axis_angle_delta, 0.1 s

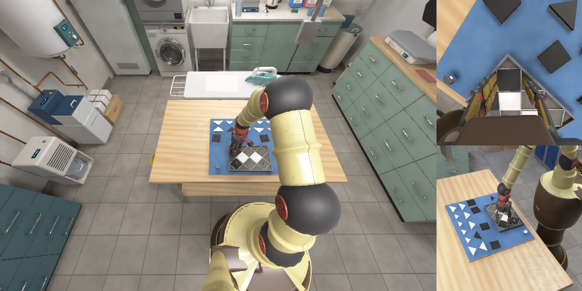R 533 74 933, -3 3 -100, 71 -70 -4, 63. Base. Camera 46 193 1806, 51 0 -86, 0 -100 0

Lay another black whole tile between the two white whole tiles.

position: 0.0 0.0 0.4; gripper: 7.2
base: 0.0 0.0 0.0
